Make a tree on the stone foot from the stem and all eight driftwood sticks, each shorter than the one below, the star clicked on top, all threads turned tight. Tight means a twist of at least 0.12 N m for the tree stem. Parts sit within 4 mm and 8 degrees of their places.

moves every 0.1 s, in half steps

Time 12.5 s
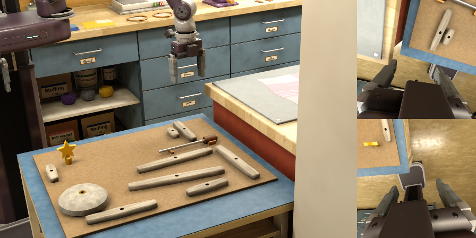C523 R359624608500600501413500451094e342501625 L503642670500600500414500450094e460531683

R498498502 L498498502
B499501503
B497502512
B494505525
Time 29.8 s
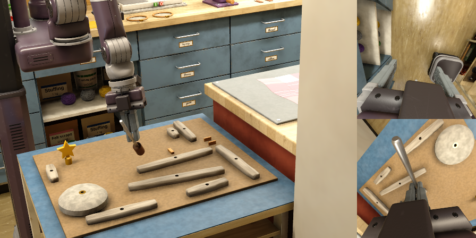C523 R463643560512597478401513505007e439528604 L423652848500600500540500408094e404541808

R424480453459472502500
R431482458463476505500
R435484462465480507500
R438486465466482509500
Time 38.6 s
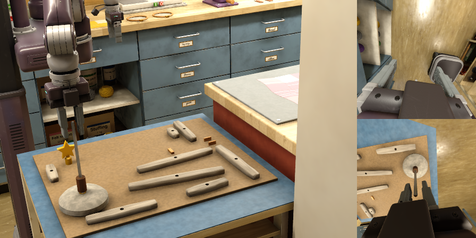C523 R431629542500600500409500459028e423527595 L423652848500600500540500408094e404541808

R500498500502376500500
R500498500500376500500
R500498500500376500500
R500500502500376502500
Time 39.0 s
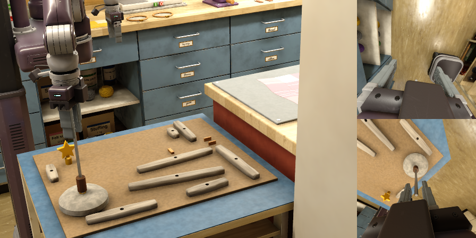C523 R431629542500600500474500403028e423527595 L423652848500600500540500408094e404541808

R500500500500376502500
R500500500500374500500
R500498500502374500500
R500498500500376502500
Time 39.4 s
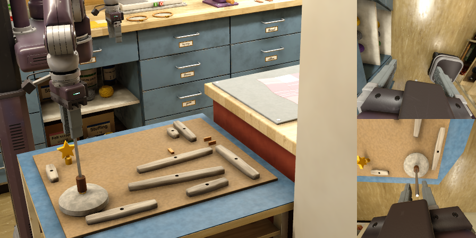C523 R432629542500600500568500427028e423527595 L423651848500600500540500408094e404541808

R502498500500376500500
R502498502500388500500
R500498500500408500500
R500498500500440500500
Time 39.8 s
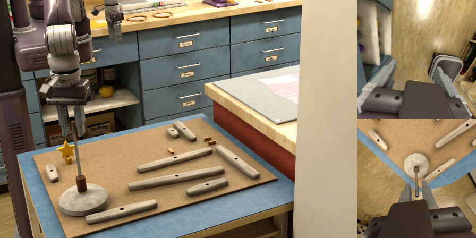C523 R432629542500600500600500492028e423527595 L423652848500600500540500408094e404541808

R500498500500472500500
hold
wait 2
R498500500
R498500502
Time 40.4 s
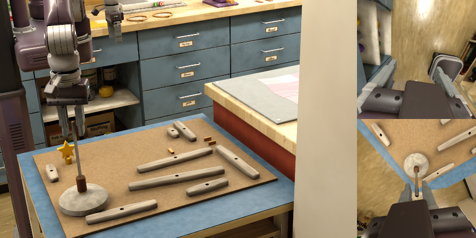C523 R432629542500600500600500498028e423527595 L423652848500600500540500408094e404541808

hold
hold
R498498500500500500488
R500498500
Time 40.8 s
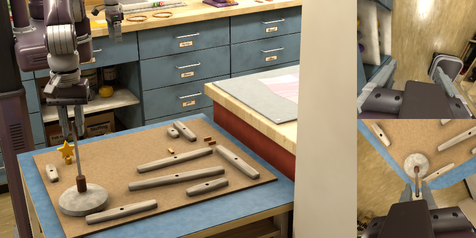C523 R432629542500600500600500498016e423527595 L423652848500600500540500408094e404541808

R500498500500500500474
hold
hold
hold
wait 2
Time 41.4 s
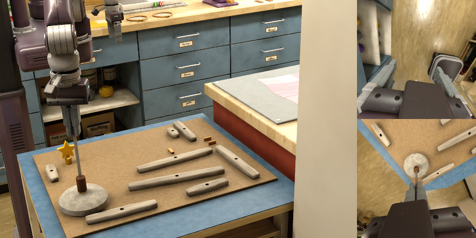C523 R432629542500600500600500498007e423527595 L423652848500600500540500408094e404541808

R500500500500508500500
R500500500500550500500
R498500500500596500500
R498500500500620500500
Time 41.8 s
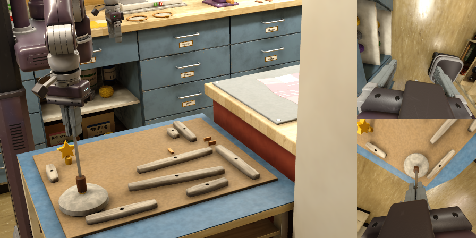C523 R432629542500600500589500455007e423527595 L423652848500600500540500408094e404541808

R498500500500624500500
R498500500500624500500
R498500500498624500500
R498500500498624500500
